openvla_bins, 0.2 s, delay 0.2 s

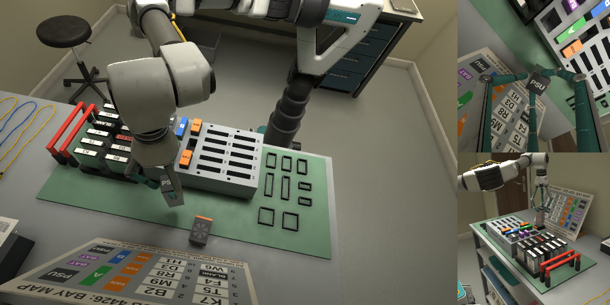R -151 76 566, -11 55 83, 97 -12 21, 40, tips 0 -22 197, 26 11 199, -26 11 199. Base. Camera 1538, 10 -55 -83

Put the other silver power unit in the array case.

127 121 127 123 160 180 37 128 128 128 128 128 128 128 128 128 128 128 128
